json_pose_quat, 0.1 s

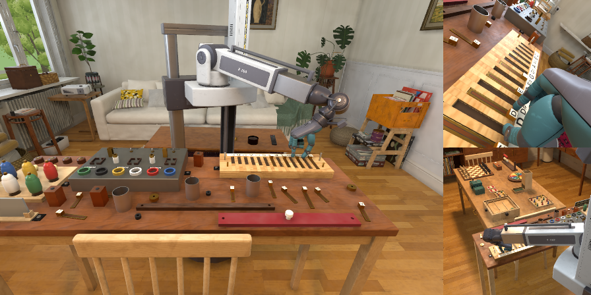R 554 183 44, 5 -6 -100, -37 -93 4, 10, tips 15 27 122, 15 68 123, 7 36 86, -8 32 77, -18 31 69. Base. Camera 1141 -352 426, -84 31 -44, 34 94 2
{"arm": {"position": [0.554, 0.183, 0.044], "rotation": [0.025, 0.981, -0.189, 0.031], "gripper": 0.010, "thumb": [0.015, 0.027, 0.122], "index": [0.015, 0.068, 0.123], "middle": [0.007, 0.036, 0.086], "ring": [-0.008, 0.032, 0.077], "little": [-0.018, 0.031, 0.069]}, "base": [0.000, 0.000, 0.000]}

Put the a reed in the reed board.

{"arm": {"position": [0.557, 0.183, 0.064], "rotation": [0.025, 0.982, -0.182, 0.030], "gripper": 0.009, "middle": [0.007, 0.037, 0.087], "ring": [-0.008, 0.032, 0.078], "little": [-0.018, 0.032, 0.071]}}
